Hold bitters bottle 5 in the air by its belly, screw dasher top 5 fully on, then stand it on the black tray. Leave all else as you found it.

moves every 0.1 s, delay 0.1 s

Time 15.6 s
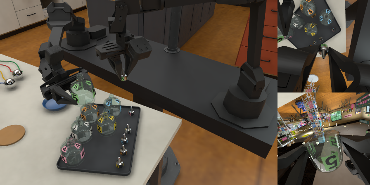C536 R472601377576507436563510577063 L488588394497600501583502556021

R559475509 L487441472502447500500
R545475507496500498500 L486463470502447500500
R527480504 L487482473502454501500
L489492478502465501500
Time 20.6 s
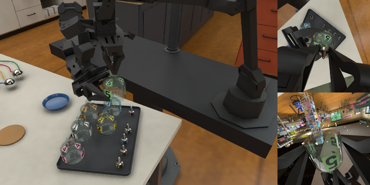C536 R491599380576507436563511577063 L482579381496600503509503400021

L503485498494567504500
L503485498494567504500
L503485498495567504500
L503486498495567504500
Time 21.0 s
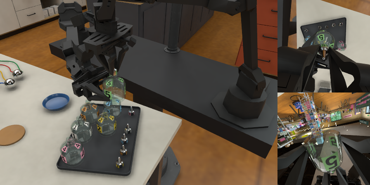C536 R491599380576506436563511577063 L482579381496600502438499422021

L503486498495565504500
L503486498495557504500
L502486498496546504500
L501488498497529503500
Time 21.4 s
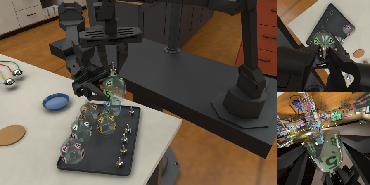C536 R491599380576506436563511577063 L482579381496600502401496484021

L500490499498515503519
hold
hold
hold
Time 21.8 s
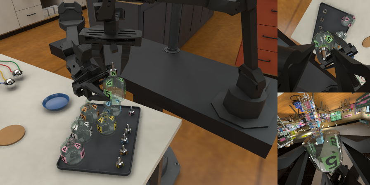C536 R491599380576506436563510577063 L482579381496600502401496509040

L500490499499498502500
L500489499500486502500
L500488499501471502500
L500490499502454502500
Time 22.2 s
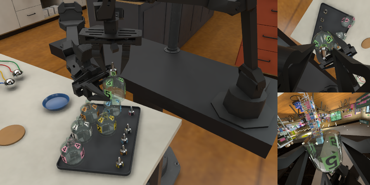C536 R491599380576506436563510577063 L482579381496600502400496502040

L500491499502442501500
L499491499503435501500
L499492499503431501500
L499492499503430501500
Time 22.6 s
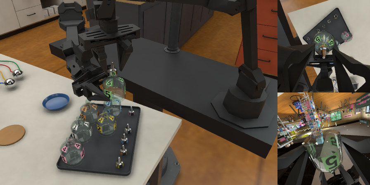C536 R491599380576506436563510577063 L482578381496600502418498442040

L499493499503430500500
L499493499503431500500
L499494499503431500500
L499495499503431500500
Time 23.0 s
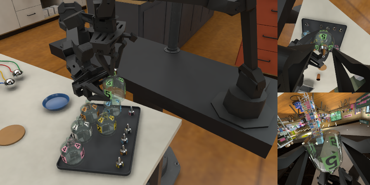C536 R491599380576506436563510577063 L482578381496600502484501401040

L499495499503430501500
L499494499503430501500
L499494499503430501500
L499494499503430501500
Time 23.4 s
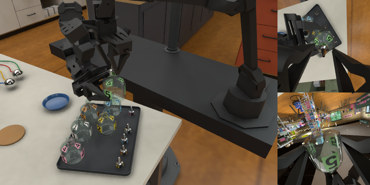C536 R491599380576506436563510577063 L482578381496600502559504419040

L499494499503431501500
L499494499503430501500
L499494499503430501500
L499494499503430501500
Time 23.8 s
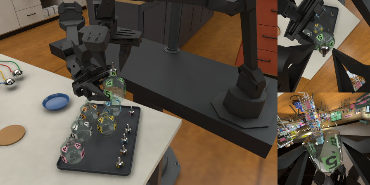C536 R491599380576506436563510577063 L482578381496600502599504485040

L499494499503430501500
L498494499503430501500
L498494499503430501500
L498494499503431501500
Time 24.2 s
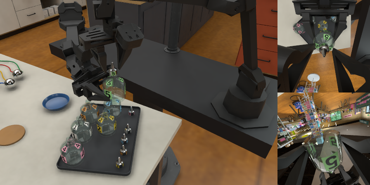C536 R491599380576506436563510577063 L482578381496600502580502560040

L498494499503432501500
L499494499503441502500
L499494499502453502500
L499494499501470502500
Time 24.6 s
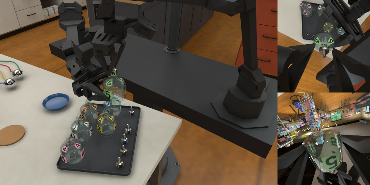C536 R491599380576506436563510577063 L481578381496600502519499598040

hold
hold
L502490501499499503500
L504486502498501503460
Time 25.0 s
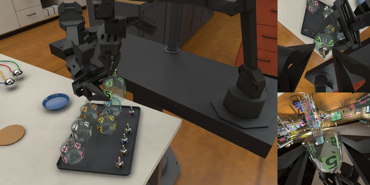C536 R491599380576506436563510577063 L481578381495600502501498600040

L505485502498502503500
hold
hold
L505483502499503504500
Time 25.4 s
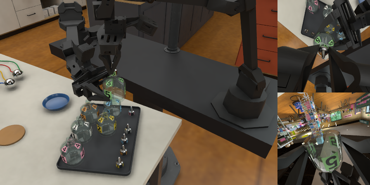C536 R491599380576507436564510577063 L481578381496600501502499600021

L504483502498515504500
L504483502497529504500
L504483502496546505500
L504483502495557505500
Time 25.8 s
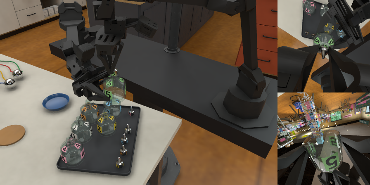C536 R491599380576507436563510577063 L482578381496600501521499598021

L504483502495564505500
L504483501495567504500
L503483501495568504500
L503483500494568504500
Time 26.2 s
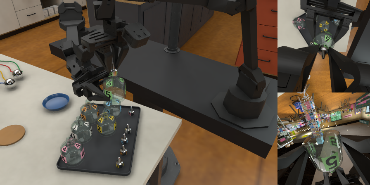C536 R491599380576507436563510577063 L482579381496600502580502560021

L503483500494568505500
L503484500495568505500
L503484500495568505500
L503484500495568505500
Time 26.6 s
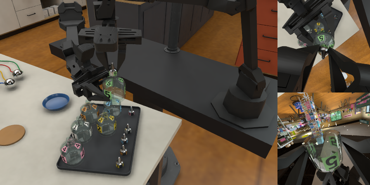C536 R491599380576506436564510577063 L482579381496600502599504488021

L503483500495568505500
L503483500494568505500
L503483500494568505500
L503483500494568505500
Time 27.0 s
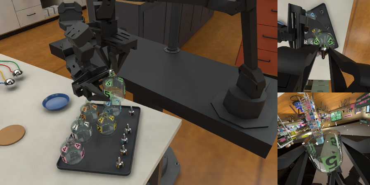C536 R491599380576506436564510576063 L482579381496600502562504422021

L503483500494567504500
L503483500494567504500
L503483500495568504500
L503483500495568504500
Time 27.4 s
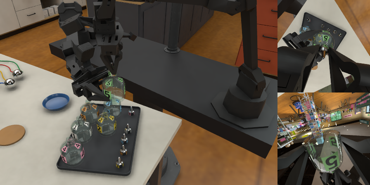C536 R491599380576506436564510576063 L482579381496600501491501400021

L503483501495568504500
L502483501495568504500
L502483501495568505500
L502483501495567505500
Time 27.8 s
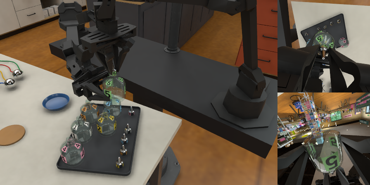C536 R491599380576506436563511577063 L482579381496600501424498435021

L502484501496558505500
L502484501496547504500
L501486500498529504500
L501488500499515503519
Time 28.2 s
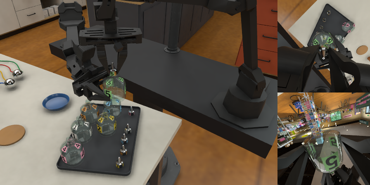C536 R491599380576506436563511577063 L482579381496600501400496493021

L501489500
hold
hold
L501489500500498503500
L501489500500486503500
